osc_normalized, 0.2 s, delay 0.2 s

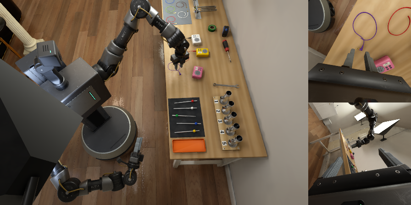R 492 97 77, -47 84 26, 22 -18 96, 110. L 324 632 79, 1 -2 -100, 36 93 -2, 30. Camera 766 16 1063, -34 28 -90, 72 69 -6

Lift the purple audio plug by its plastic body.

[0.000, 0.000, 0.000, 0.000, 0.000, 0.000, -1.00, 0.002, 0.002, -0.001, 0.001, -0.001, -0.004, 0.46]
